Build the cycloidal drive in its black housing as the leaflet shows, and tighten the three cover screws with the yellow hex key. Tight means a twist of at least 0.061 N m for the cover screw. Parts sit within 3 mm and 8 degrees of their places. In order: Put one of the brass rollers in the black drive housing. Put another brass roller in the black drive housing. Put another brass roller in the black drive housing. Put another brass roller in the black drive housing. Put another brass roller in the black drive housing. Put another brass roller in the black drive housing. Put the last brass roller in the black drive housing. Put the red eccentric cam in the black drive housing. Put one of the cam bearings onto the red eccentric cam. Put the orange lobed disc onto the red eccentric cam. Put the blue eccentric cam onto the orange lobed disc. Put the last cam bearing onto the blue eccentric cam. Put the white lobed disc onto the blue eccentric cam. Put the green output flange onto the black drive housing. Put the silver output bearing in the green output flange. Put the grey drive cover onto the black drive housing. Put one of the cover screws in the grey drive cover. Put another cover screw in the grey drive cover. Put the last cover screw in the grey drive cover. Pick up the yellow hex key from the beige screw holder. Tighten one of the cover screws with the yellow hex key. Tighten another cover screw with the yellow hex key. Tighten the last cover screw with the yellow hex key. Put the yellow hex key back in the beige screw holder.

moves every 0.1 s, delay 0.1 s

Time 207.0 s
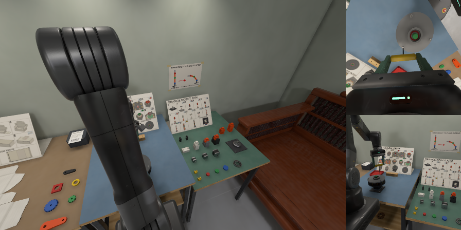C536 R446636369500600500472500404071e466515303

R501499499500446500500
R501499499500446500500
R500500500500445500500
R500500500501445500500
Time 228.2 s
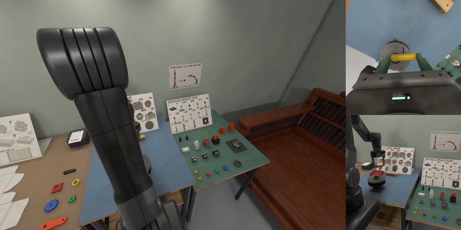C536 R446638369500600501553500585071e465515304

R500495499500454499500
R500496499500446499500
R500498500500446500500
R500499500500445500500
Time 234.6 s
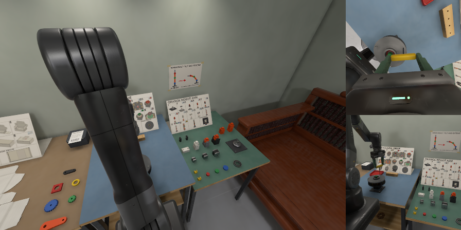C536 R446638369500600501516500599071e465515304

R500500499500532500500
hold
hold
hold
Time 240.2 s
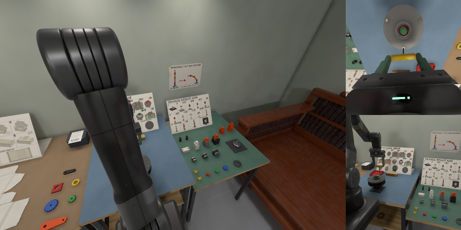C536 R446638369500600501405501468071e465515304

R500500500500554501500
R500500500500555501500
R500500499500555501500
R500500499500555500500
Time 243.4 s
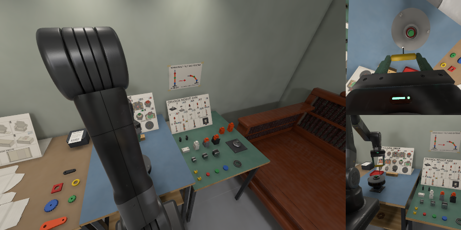C536 R446637369500600500444500417071e466515304

R500499499500445500500
R500500500500445500500
R500500500500445500500
R501499499500445500500
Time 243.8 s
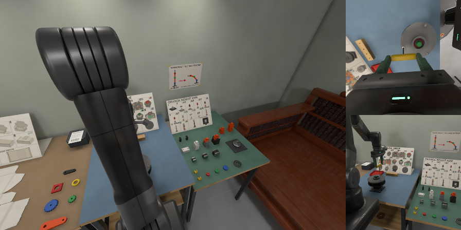C536 R446637369500600501523501403071e466515304

R501499499500446500500
R500500499500446500500
R500500500501445500500
R500499500501445500500
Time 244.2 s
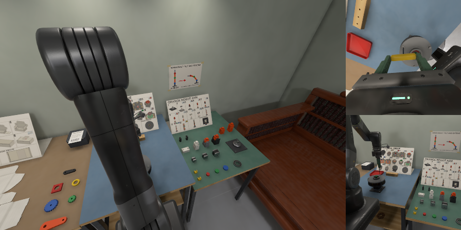C536 R446637369500600500587500450071e466515304

R501499499500449500500
R501500499500468500500
hold
R500499500500498500500
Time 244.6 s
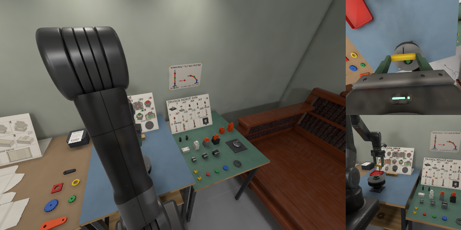C536 R447637369499600500600500507071e466515303

R500499500
hold
hold
R500503499
R500505499500504500500
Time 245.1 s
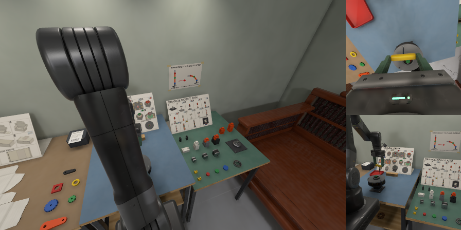C536 R446637369500600500600500508071e466515304

R500504500500522500500
R500502499500542500500
R500501499500551500500
R500501499500553500500
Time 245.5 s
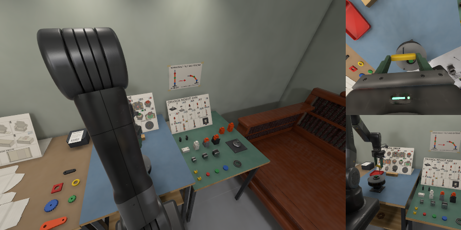C536 R446638369500600501597500476071e465515305

R500501500499554501500
R500501500499554501500
R500501499500554500500
R500500499500554500500
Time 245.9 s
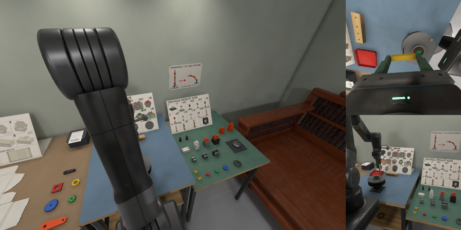C536 R446638369500600500551500414071e465515305

R500500499500554501500
R500500500500550501500
R500500499500532500500
R500500499500513500500
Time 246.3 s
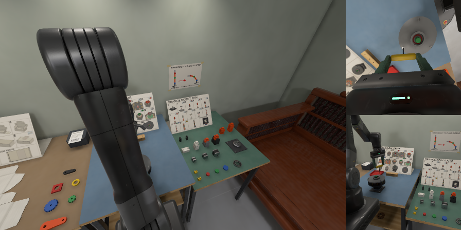C536 R446638369500600501477501403071e465515304

hold
hold
R500500499500490500500
R500499499500481500500
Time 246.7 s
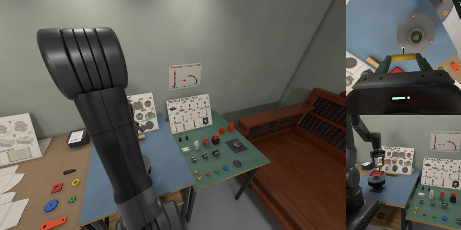C536 R446638369500600500467500406071e465515304

R500494499500486500500
R500488498500491500500
R499485492500475500500
R497486483500454500500
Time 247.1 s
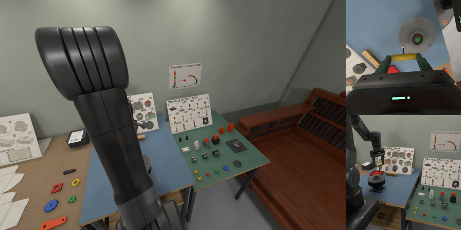C536 R446636369500600501487501401071e466515303

R495490469500444500500
R493494458500442500500
R492498454500442500500
R492500457500442500500
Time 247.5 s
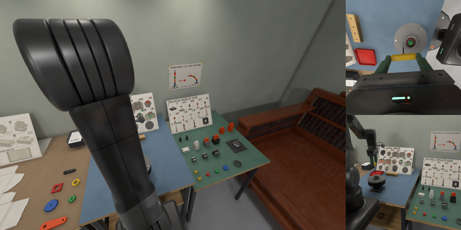C536 R444631357500600501559501419071e471512291

R495501468499442500500
R497502480499446500500
R498501492499466500500
R499500498500488500500
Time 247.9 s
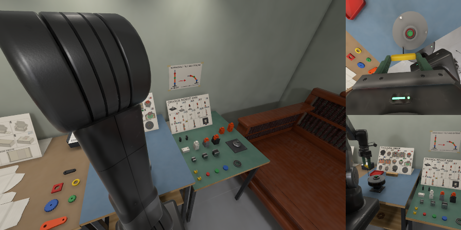C536 R441632343500600501600500491071e477512283

hold
R501500500
hold
hold
hold
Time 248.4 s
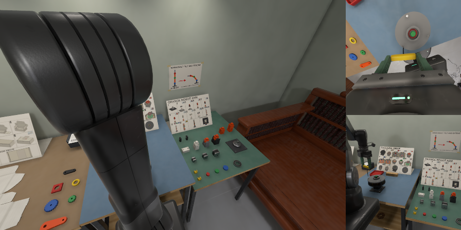C536 R441632342500600501600500502071e477512283

R500500501
hold
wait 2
R501505500
R501510499
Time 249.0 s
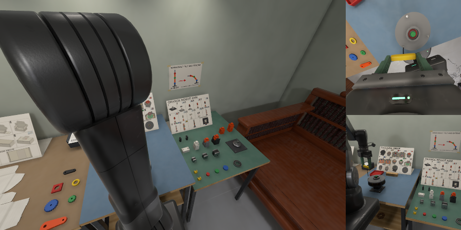C536 R441632342500600501600500502071e477512283

R500510500
R500507500
R500504500
R501502499
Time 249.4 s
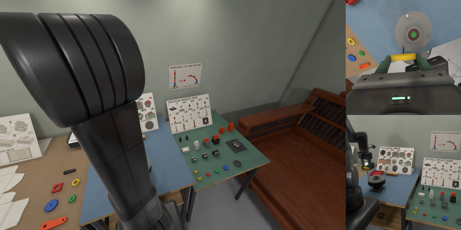C536 R441636342500600501600500502071e474512285

R501502499
R500502500
R500503500
R500503500500501500500
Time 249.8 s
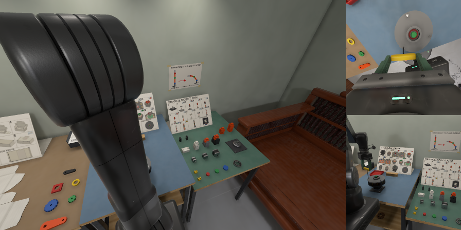C536 R441637342500600501600500502071e474512286

R500503500500507500500
R500503500500513500500
R500503500499517500500
R501503500500518500500
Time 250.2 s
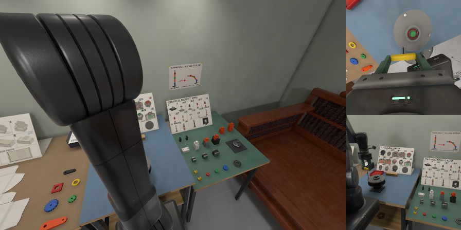C536 R441637342500600501600500492071e474512286

R501503500500517500500
R501503500500519500500
R500503500499532500500
R500503500500545500500
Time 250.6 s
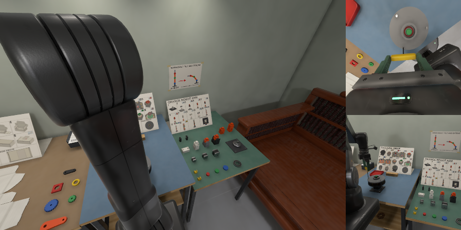C536 R441637342499600501594501466071e474512286

R500503500500551500500
R500503500500552500500
R500503500499552500500
R500502500499552500500
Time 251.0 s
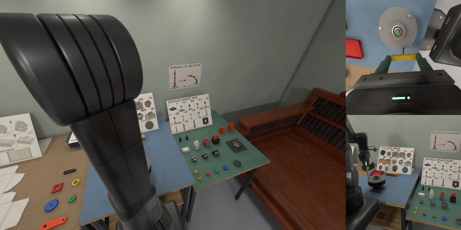C536 R441637342500600501549501413071e474512286

R500502500500552500500
R500502500500552500500
R500502500500553501500
R500502500500553501500
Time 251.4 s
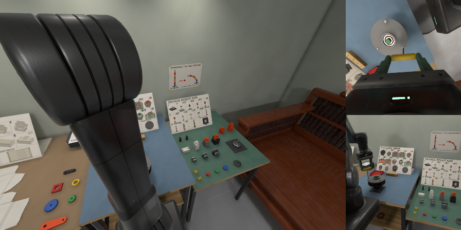C536 R441637342500600501475501403071e473512286

R500502500500552501500
R500502500500552500500
R500502500500552500500
R500502500500552501500
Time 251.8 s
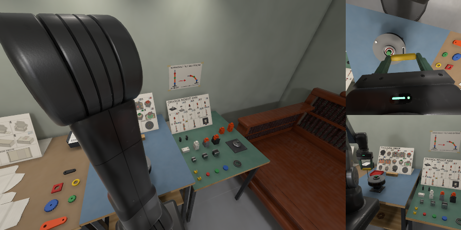C536 R441637342500600501414501449071e473512286

R500502500500552501500
R500502501500552501500
R500502501499552501500
R500502501500553501500
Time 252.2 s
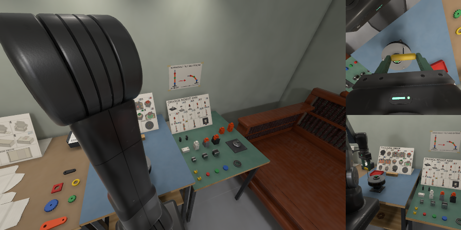C536 R441637342500600501403500523071e473512286

R500502500500553500500
R500502500500552500500
R500502500500552500500
R500502500500552501500
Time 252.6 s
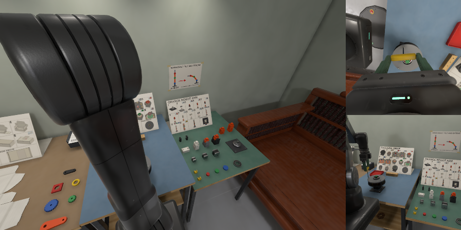C536 R441637342500600500447500585071e473512287

R500502500500552501500
R500502500500549500500
R500502500500531500500
hold
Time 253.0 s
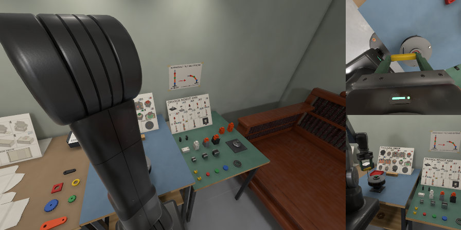C536 R441637342500600500519500598071e473512287

hold
R500502500500501500500
hold
hold
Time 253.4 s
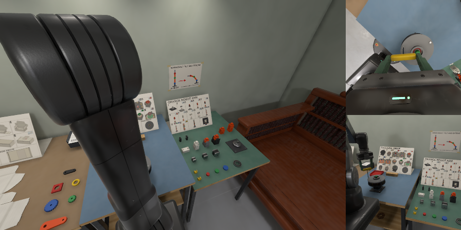C536 R441637342500600500529500596071e473512286

R500499500500479500500
R500496500500457500500
R500495500500449500500
R500497500500449500500
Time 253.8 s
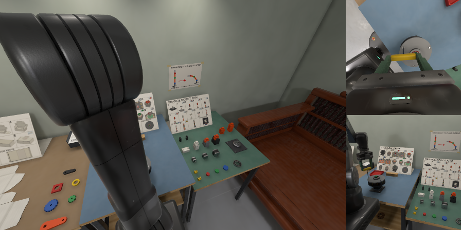C536 R441636342500600500499500600071e474512286

R500498500500448500500
R500499500500448500500
R500499500500449500500
R500499500500449499500
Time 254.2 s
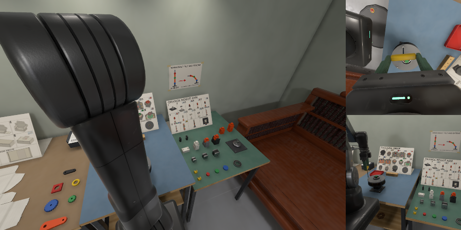C536 R441635342500600500429499570071e475512285

R500498500500449499500
R500498499500448500500
R501498499500448500500
R501499500500449500500
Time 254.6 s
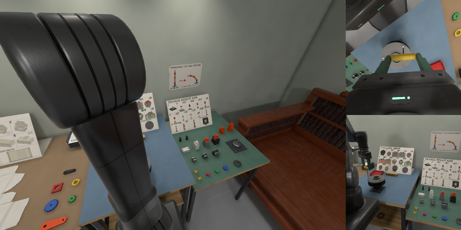C536 R441634342500600500400500501071e475512285

R500499500500449500500
R500498500500448500500
R501498499500448500500
R501498500500449499500
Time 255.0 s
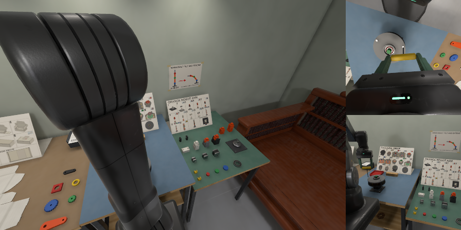C536 R441634342500600500428500431071e475512284

R501499500501449499500
R500499500500448500500
R500498500500448500500
R501498500500448500500
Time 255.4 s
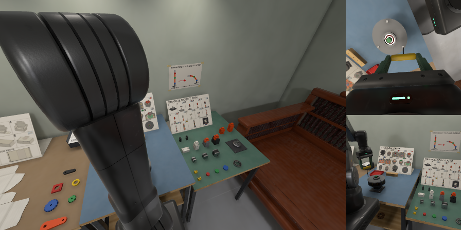C536 R441633342500600500497500400071e476512284

R501498500500448500500
R500498500500449500500
R500499500500449500500
R500499500501448500500
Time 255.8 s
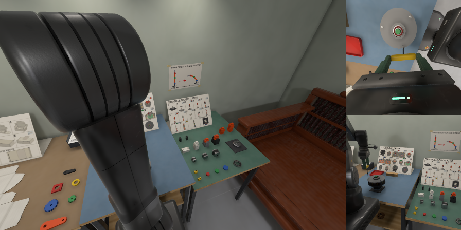C536 R441633342500600500568500426071e476512283

R500499500501448500500
R500499500500452500500
R501499500500470500500
hold
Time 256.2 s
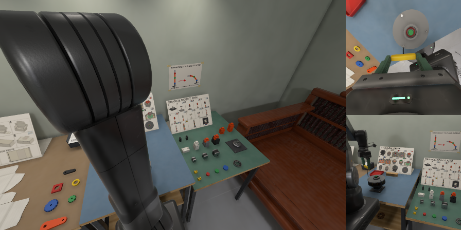C536 R441632342500600501600500493071e477512283

R500500500500499500500
R500500500
R500500500
R500504500
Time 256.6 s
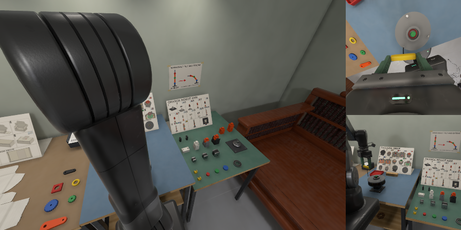C536 R441632342500600501600500502071e477512283

R500509500500499500500
R500509501
R501507500
R501505500
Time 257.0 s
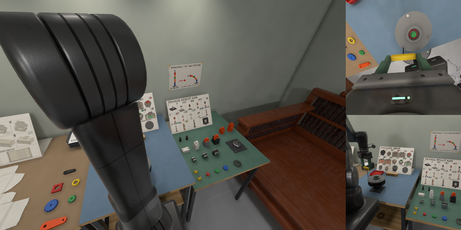C536 R441635342500600501600500503071e475512285

R500503500
R500502500
R500502500
R500502500
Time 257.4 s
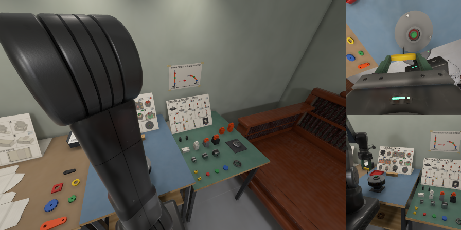C536 R441637342500600500600500503071e474512286

R500503500500504500500
R500503500500522500500
R500503500500541500500
R501503500500550500500
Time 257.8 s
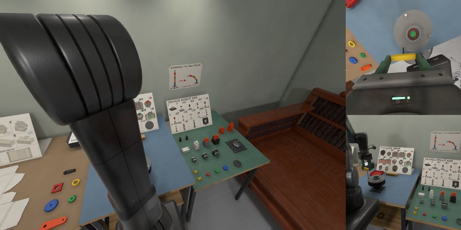C536 R441637342500600500599500490071e473512286

R501503500500549500500
R500501500500538500500
R500501500500525500500
R500501500500518500500
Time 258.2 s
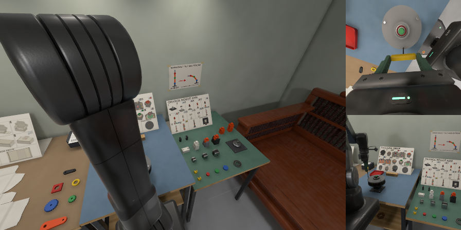C536 R441637342500600501571501430071e473512287

R500501500500517500500
R500501500500517500500
R500501500500517500500
R500501500500517500500
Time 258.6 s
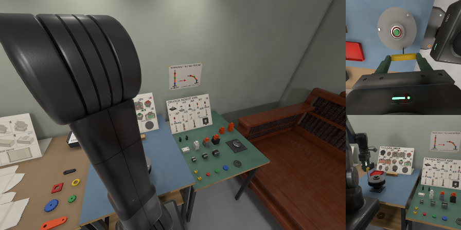C536 R441637342500600501550500414071e473512287

R500501500500517500500
R500501500500517501500
R500501500500518501500
R500501500500518500500
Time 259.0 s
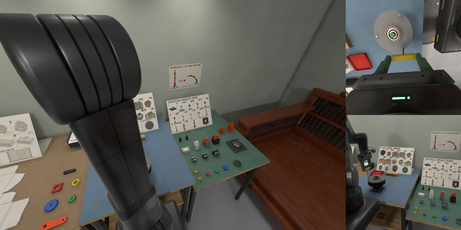C536 R441637342500600501527501404071e473512287

R500501500500519500500
R500501500500531500500
R500501500500544501500
R500501500500550501500
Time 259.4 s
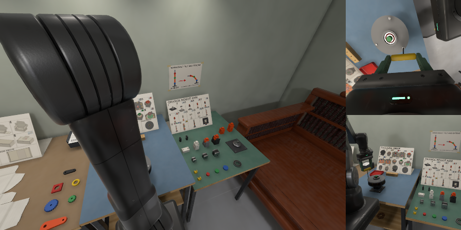C536 R441637342500600501492501400071e473512287

R500501500500552501500
R500501500500552500500
R500501500500550500500
R500501500500538501500
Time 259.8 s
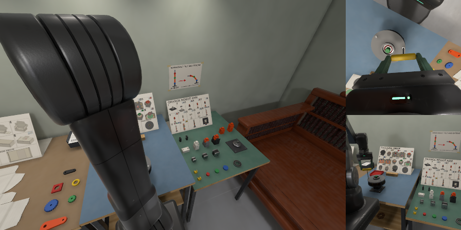C536 R441637342500600501426501433071e473512287

R500501500500525501500
R500501500500518500500
R500501500500517500500
R500501500500517500500
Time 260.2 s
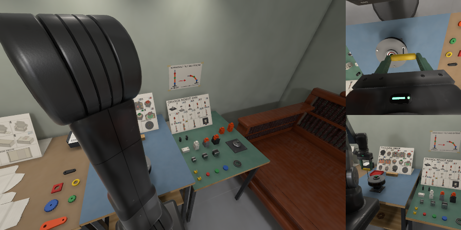C536 R441637342500600501404500472071e473512287

R500501500500520501500
R500501501500531501500
R500501501500542501500
R500501501500536500500
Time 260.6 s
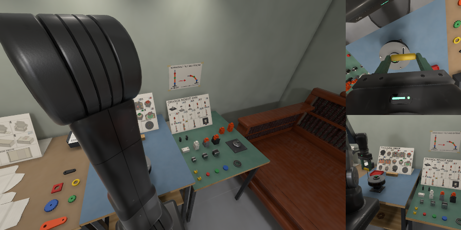C536 R441637342500600501400500506071e473512287

R500501500500525500500
R500501500500519500500
R500501500500517500500
R500501500500517501500
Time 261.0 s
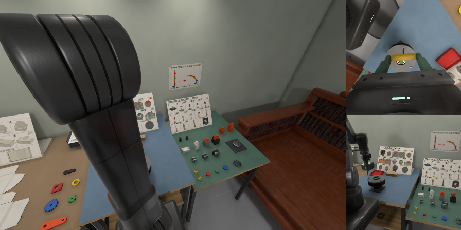C536 R441637342500600501412500547071e473512287

R500501500500519501500
R500501500500531500500
R500501500500544500500
R500501500500551501500
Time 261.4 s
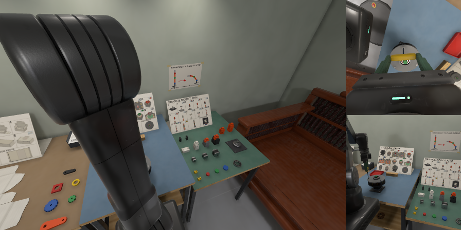C536 R441637342500600500433500574071e473512287

R500501501500552501500
R500501501500552500500
R500501500500548500500
R501501500501530500500
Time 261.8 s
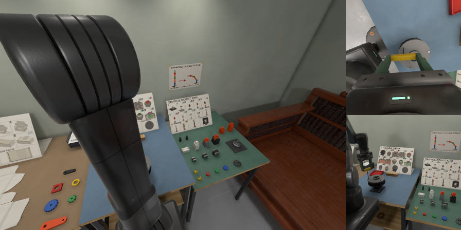C536 R441637343500600500503500600071e473512287

R501501500501511501500
R500501500500502500500
hold
hold
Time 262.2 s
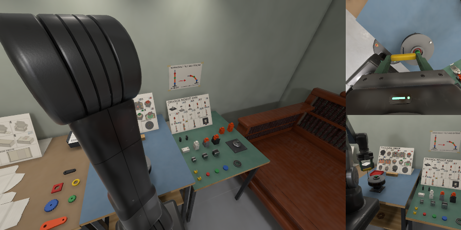C536 R441637342500600500529500596071e473512287

R500498500500477500500
R500495500500454500500
R500496500500446500500
R500498500500446500500
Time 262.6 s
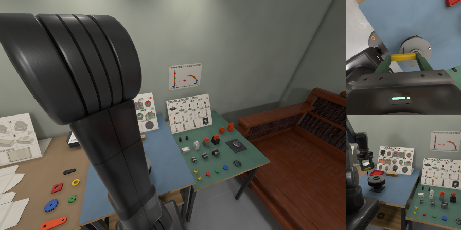C536 R441636342500600500496500600071e474512286

R501499500500446500500
R501499500500445500500
R500500500500445500500
R500500500500446500500
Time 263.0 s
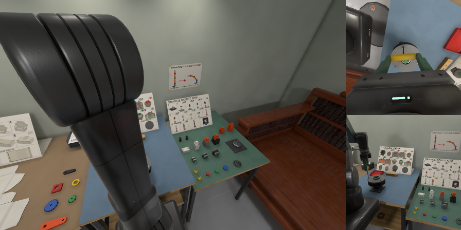C536 R441636342500600501425499566071e474512286

R500500500500446499500
R500500499500445499500
R500500499500445500500
R501500500500445500500
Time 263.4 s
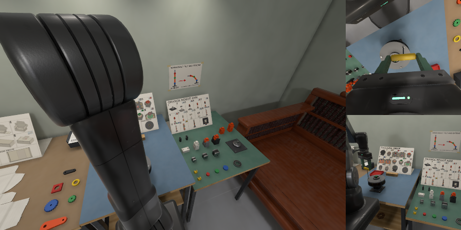C536 R441636342500600500401500490071e474512286

R501500500500446500500
R500500500500446500500
R500499500500445499500
R501499500500445499500
